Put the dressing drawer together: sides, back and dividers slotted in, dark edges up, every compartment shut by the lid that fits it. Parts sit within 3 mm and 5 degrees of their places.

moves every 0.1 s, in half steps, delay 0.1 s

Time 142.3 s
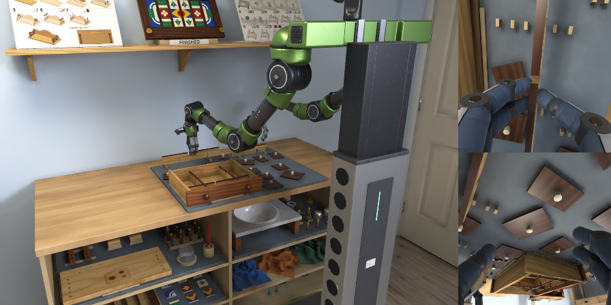C519 R527648743482587453592499462083t500449646i512549647m488550646e605600692 L449652693503600493452508588001t500508644i512490647m488490647e513619620

L572462384
L572474384498502498500
L572486384
L572496384
L568500388
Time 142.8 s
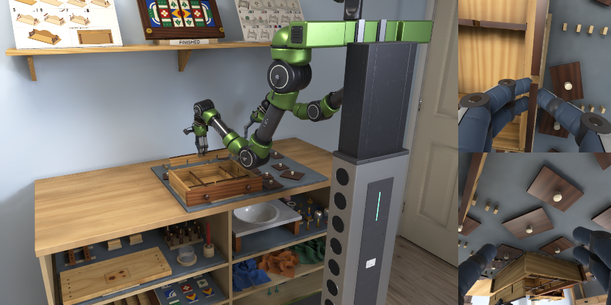C519 R527648743482587453592499462083t500449646i512549647m488550646e605600692 L464648667503600493453508588001t500508644i512490647m488490647e525630604

L565506396
L555510410
L538510439
L521506467
hold
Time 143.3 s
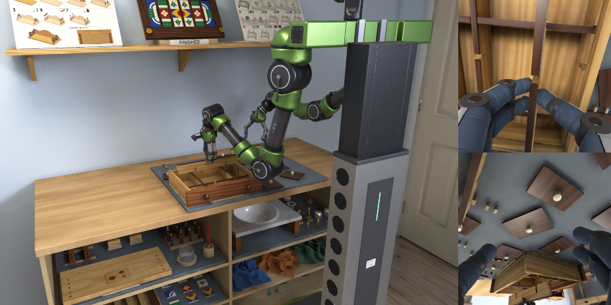C519 R528648743482587453592499462083t500449646i512549647m488550646e605599692 L473649652504600492453508588001t500508644i512490647m488490647e536635592

hold
L502498498t500471481m500526485
hold
L502504500498500500500
L504518502494502498500
L502528504492502498500
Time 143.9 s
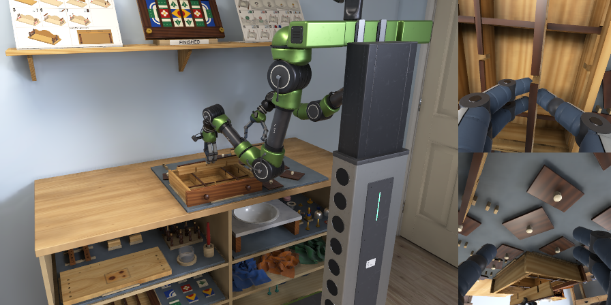C519 R527648743482587454592499462083t500449646i512549647m488550646e605599692 L473650652504600491453510588001t500509644i512490647m488490647e536635592

L502530502
L502526500
L504520498
L502516498
L502512498
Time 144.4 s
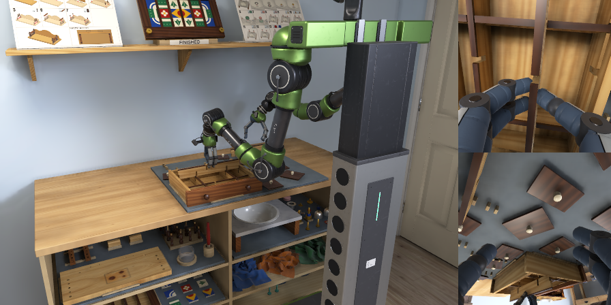C519 R527648743482587453592499462083t500449646i512549647m488550646e605599692 L473655653505599488454513588001t500509644i512490647m488490647e537635592

hold
hold
R502498498 L502500500
hold
hold
hold
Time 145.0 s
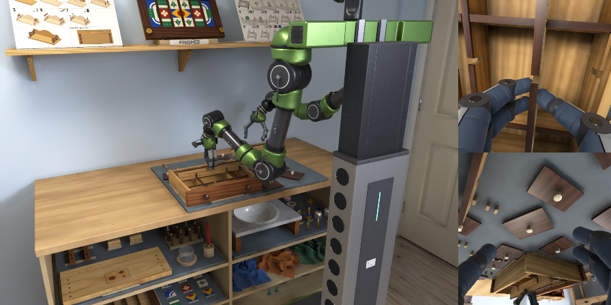C519 R527648743482587454592499462083t500449646i512549647m488550646e605599692 L473657653505599488454513588001t500509644i512490647m488490647e537635592

L504500498
L504504500502500498500
L502504500
L502504498
L500502498
L500504496
L500506498500500502500
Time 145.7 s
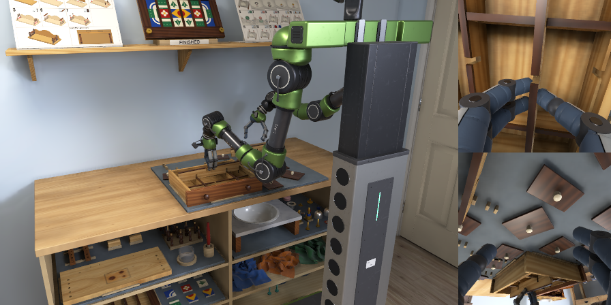C519 R527648743482587453592499462083t500449646i512549647m488550646e605599692 L473658653506599489454512588001t500509644i512490647m488490647e537636591

L502508498
L502510498498500504500
L504512500t500471482i500527485m500527484
L504512500
L502512500
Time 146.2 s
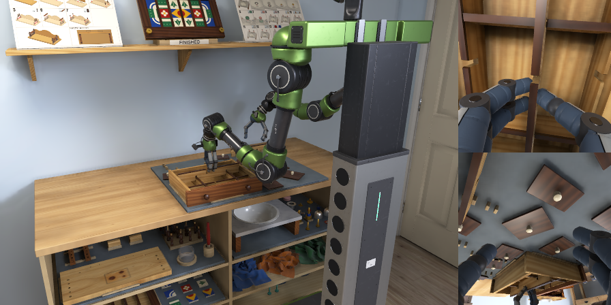C519 R527648743482587453592499462083t500449646i512549647m488550646e605599692 L473661653504599488454512588001t500509644i512490646m488491646e539636590

L502512498
L502512498
hold
hold
L502500500
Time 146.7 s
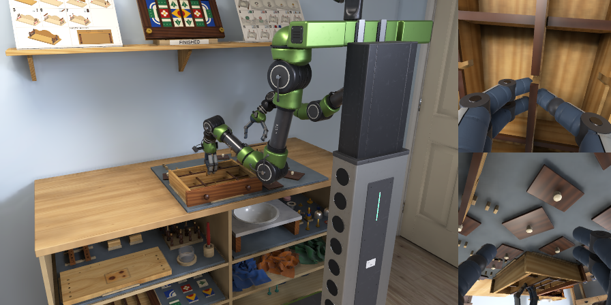C519 R527648743482587453592499462083t500449646i512549647m488550646e605599692 L473663653504599488454512588001t500509644i512490646m488491646e539636590

hold
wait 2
L502510498
L502520500
L504526500
L504522500t500478488i500521490m500521489
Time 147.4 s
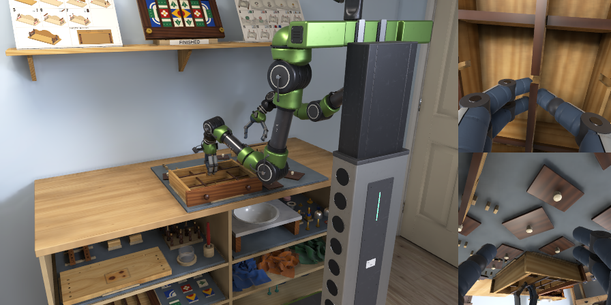C519 R527648743482587453592499462083t500449646i512549647m488550646e605599692 L473665653504599488454512588001t500509644i512490646m488491646e540636589

Lt500492497i500507497m500508497
Lt500501500i500499500m500499500
Lt500502500i500498500m500498500
Lt500503500i500497500m500497500
Lt500504500i500496500m500496500
